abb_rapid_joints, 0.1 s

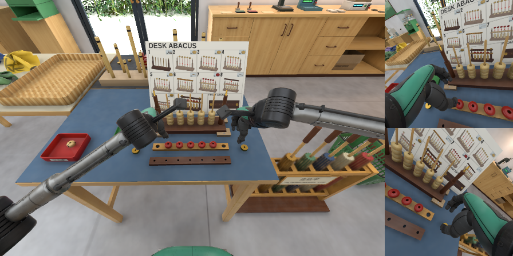R joints 87 59 -87 126 45 -74 72, 488 -153 87, -1 0 -100, 100 0 -1, 41, tips 15 19 125, 24 74 125, 6 75 126, -10 40 66, -22 39 59. L joints 41 36 -47 127 6 -95 88, 506 106 92, 28 -22 -94, -86 -50 -14, 44, tips 15 -16 124, 24 -75 125, 6 -75 125, -10 -41 66, -21 -39 59. Torso joints 207. Base. Camera 159 0 474, 68 0 -74, 0 -100 0
T_ROB_R: MoveAbsJ [87.0,59.2,-87.3,125.8,45.4,-74.2,72.5], vmax, fine, tool0;
T_ROB_R: g_MoveTo 40.7;
T_ROB_R: Set_thumb [15.1,18.9,124.6];
T_ROB_R: Set_index [23.7,74.4,125.3];
T_ROB_R: Set_middle [6.2,74.7,125.6];
T_ROB_R: Set_ring [-9.6,39.7,66.2];
T_ROB_R: Set_little [-21.7,39.0,59.3];
T_ROB_L: MoveAbsJ [40.6,36.4,-47.0,127.4,5.8,-94.8,88.0], vmax, fine, tool0;
T_ROB_L: g_MoveTo 44.1;
T_ROB_L: Set_thumb [15.2,-15.8,124.2];
T_ROB_L: Set_index [23.8,-74.5,125.3];
T_ROB_L: Set_middle [6.0,-75.2,125.1];
T_ROB_L: Set_ring [-9.6,-40.5,65.7];
T_ROB_L: Set_little [-21.3,-39.1,59.4];
Set_torso [207.3];
Set_base [0.0,0.0,0.0];

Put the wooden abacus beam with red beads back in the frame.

T_ROB_R: MoveAbsJ [86.4,55.0,-88.3,124.2,43.3,-75.3,75.0], vmax, fine, tool0;
T_ROB_R: Set_thumb [15.2,18.8,124.6];
T_ROB_R: Set_index [23.6,74.6,125.3];
T_ROB_R: Set_middle [6.2,74.8,125.6];
T_ROB_R: Set_ring [-9.6,39.8,65.5];
T_ROB_R: Set_little [-21.4,38.7,58.6];
T_ROB_L: MoveAbsJ [41.9,40.6,-45.8,127.3,15.0,-91.4,77.2], vmax, fine, tool0;
T_ROB_L: g_MoveTo 42.5;
T_ROB_L: Set_thumb [15.2,-17.9,124.2];
T_ROB_L: Set_index [23.8,-73.3,125.3];
T_ROB_L: Set_middle [6.0,-74.7,125.1];
T_ROB_L: Set_ring [-9.6,-39.6,66.1];
T_ROB_L: Set_little [-20.9,-38.3,58.6];
